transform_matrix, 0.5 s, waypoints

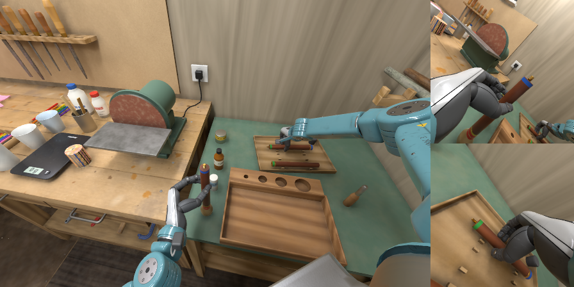R 546 -553 26, -2 -14 -99, 91 -41 4, 29, tips 15 25 124, 21 69 126, 4 69 125. L 395 -100 184, 34 -94 -9, -94 -34 0, 19, tips 16 -28 124, 22 -62 126, 4 -63 125. Base. Head -22 44. Camera 133 -31 600, 67 -27 -69, -38 -93 0
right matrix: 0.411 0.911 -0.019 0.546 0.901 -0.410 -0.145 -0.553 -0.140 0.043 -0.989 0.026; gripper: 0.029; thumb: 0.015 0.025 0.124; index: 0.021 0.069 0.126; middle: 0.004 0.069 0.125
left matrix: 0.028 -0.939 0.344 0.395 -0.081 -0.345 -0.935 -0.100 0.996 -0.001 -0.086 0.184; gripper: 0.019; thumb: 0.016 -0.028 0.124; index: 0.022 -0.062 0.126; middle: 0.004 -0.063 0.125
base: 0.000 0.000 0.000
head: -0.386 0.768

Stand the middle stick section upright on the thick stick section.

right matrix: 0.412 0.911 -0.019 0.545 0.900 -0.410 -0.146 -0.553 -0.140 0.043 -0.989 0.019; gripper: 0.031; thumb: 0.015 0.024 0.124; middle: 0.004 0.070 0.125
left matrix: 0.026 -0.939 0.344 0.395 -0.084 -0.345 -0.935 -0.100 0.996 -0.004 -0.088 0.183; gripper: 0.004; thumb: 0.016 -0.067 0.106; index: 0.019 -0.034 0.112; middle: 0.005 -0.049 0.119
